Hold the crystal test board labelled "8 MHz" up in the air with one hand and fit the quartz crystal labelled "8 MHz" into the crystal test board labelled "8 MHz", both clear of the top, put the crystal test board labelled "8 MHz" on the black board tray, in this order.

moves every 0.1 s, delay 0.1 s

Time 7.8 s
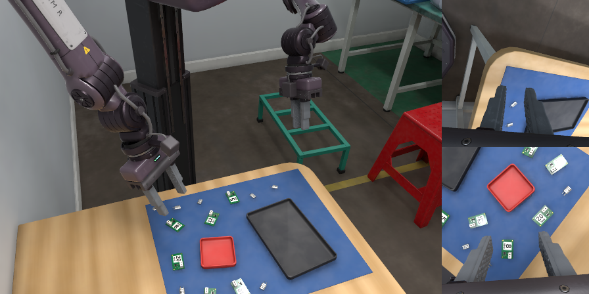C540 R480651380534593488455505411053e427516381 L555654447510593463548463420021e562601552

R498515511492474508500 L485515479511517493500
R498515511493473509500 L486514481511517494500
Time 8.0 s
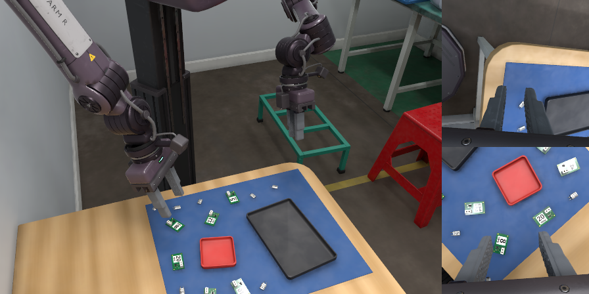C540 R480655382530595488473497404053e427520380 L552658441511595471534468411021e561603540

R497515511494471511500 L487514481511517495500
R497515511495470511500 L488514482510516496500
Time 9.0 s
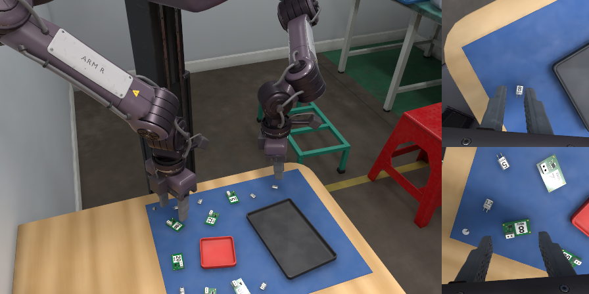C540 R478671391498600496576499435053e425549379 L541671423514599496480499402021e554596500

L499499501500501500500
hold
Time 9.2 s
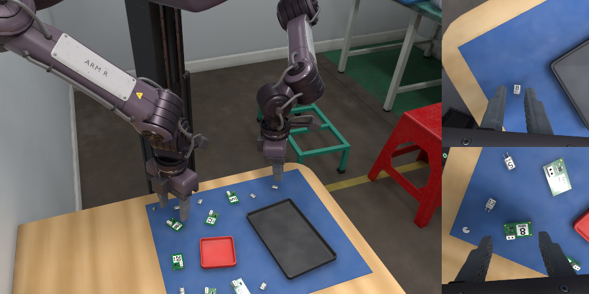C540 R478672392497600496579500438053e425552380 L540672422514599497479500402021e554595498

hold
hold
hold
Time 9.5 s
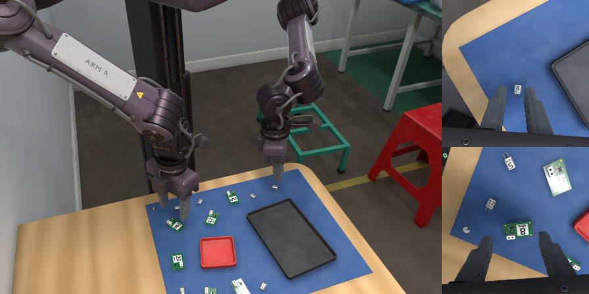C540 R478672392497600496578500438053e425552380 L541671422514599497479500402021e554595498

R499499502
L499499502
hold
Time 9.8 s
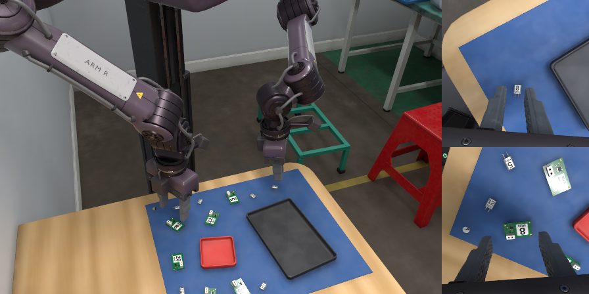C540 R478672392497600496578500438053e425552380 L541671422514599497479500402021e553595498

hold
hold
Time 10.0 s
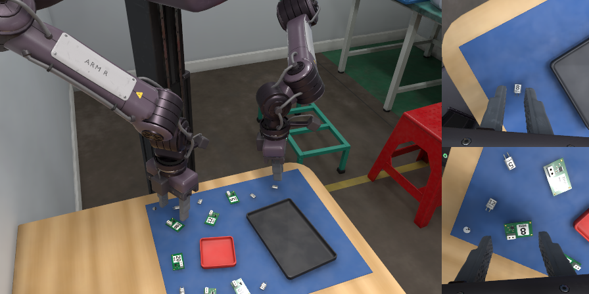C540 R478672392497600496578500438053e425551380 L540671422514599497479500402021e553595498

L500504501501500500497
L500508501502500500500
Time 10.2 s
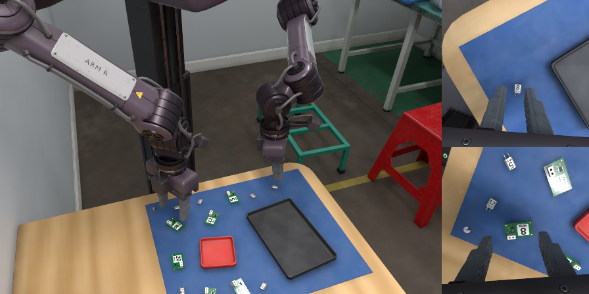C540 R478672392497600496578500438053e425551380 L540672422514599497479500402021e553595498

L500507500502500500500
L500504500
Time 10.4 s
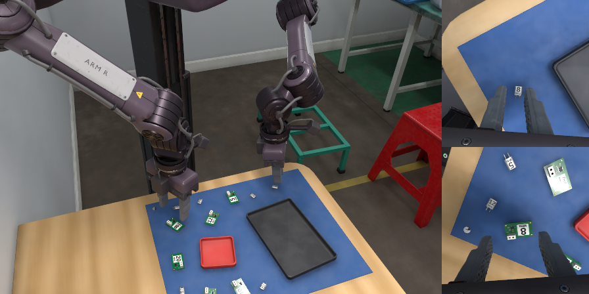C540 R478672392497600496578500438053e425551380 L540673422514599499479502402021e553595497

hold
hold
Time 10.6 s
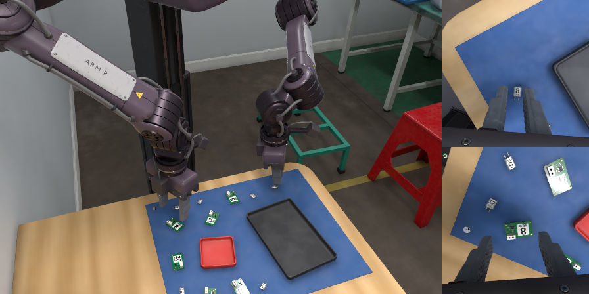C540 R478672392497600496578500438053e425551380 L540675422514599500479503402018e552594496

hold
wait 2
R500499502 L500499502 B500499500
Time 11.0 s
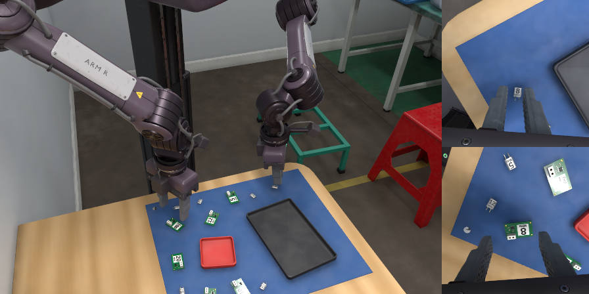C540 R478672392497600496578500438053e425551380 L541675422514599500479503402018e552594496

R502499504 L502499505 B500497500
R505499507 L504499507 B499493500
